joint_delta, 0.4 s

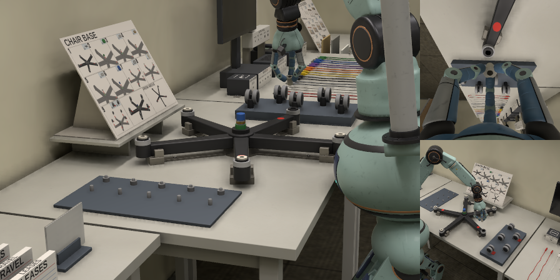R joints 50 27 107 -5 33 -16, 297 -419 174, 0 -22 -98, 88 -46 10, 18, tips 0 -18 146, 15 8 147, -14 8 146. Torso joints 285. Base. Camera -199 1598 582, 34 -90 -28, -94 -34 -2

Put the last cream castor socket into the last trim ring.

R507570506462411528485t500514494i480490488m517493491
